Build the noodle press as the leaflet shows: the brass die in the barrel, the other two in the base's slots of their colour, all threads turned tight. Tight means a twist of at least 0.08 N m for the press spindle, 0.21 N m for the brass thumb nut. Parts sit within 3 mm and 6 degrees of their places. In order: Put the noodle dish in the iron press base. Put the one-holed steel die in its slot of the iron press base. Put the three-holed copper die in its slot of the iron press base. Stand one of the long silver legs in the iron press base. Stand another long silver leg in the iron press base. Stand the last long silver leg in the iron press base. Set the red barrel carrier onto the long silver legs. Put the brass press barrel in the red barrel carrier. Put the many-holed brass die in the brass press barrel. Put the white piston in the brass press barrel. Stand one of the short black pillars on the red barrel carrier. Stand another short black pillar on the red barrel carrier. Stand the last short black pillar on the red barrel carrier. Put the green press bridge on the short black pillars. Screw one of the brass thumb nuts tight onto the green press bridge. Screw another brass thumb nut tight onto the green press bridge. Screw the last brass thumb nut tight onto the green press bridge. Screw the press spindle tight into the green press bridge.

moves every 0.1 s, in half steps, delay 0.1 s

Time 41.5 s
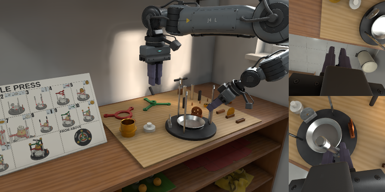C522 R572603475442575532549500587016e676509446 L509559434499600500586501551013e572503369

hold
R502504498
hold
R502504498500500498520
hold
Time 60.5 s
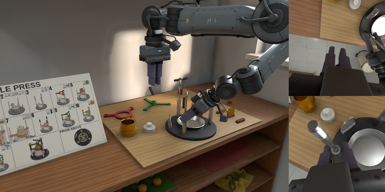C522 R540604455440573533549500587030e643515456 L509559434500600500586501551013e572503369

R496496501
R500494500
R515480492
R533464483
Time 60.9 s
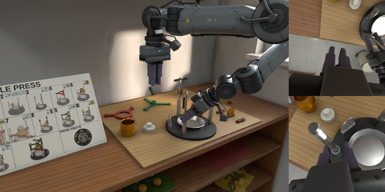C522 R540603455441573533549500587030e643515456 L509559434500600500586501551013e572503369

R552450478497506495500e561502501
R568444478491514493500e567498496
R591448488485520490500e578492492
R616454498484524485500e588488494
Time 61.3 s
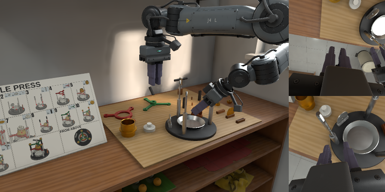C522 R556590450447579533556504582030e660515456 L509559434500600500586501551013e572503369

R625460514486526486500e589484498
R623464527486528486500e587480503
R618464549488530484500e577478512
R609464566488528484500
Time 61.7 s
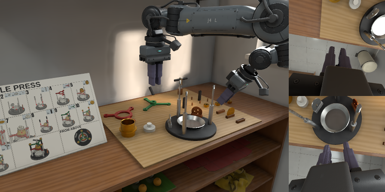C522 R580583455461586532570505571030e675512456 L509559434500600500586500551013e572504369

R598464574490528486500
R588466574492526487500e551478510
R568474559494520489500e538478490
R548484542497516491500e526482476
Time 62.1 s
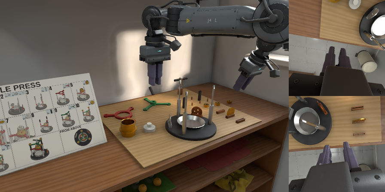C522 R600575470476592531583502556030e689507460 L509559434500600500586500551013e572504369

R525492522e509490481
hold
hold
hold
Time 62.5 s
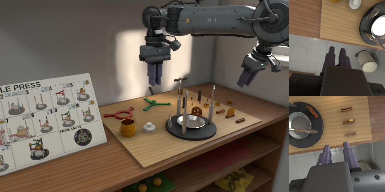C522 R605573474481593532586500551030e693504457 L509559434500600500586501551013e572503369

hold
hold
R500504500 L500504500
R500516500e500516500 L500514500e500516500
R500530500e500532498 L500530500e500532500
